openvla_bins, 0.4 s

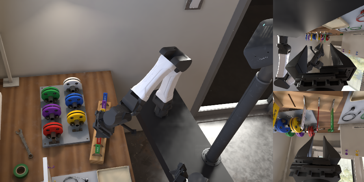R -163 183 1404, -80 35 50, -7 77 -64, 32. L 123 366 1321, -73 -25 64, -60 68 -41, 75. Camera 1384, 13 -62 -77

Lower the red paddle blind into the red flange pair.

125 150 157 133 136 125 109 128 128 128 128 128 128 255
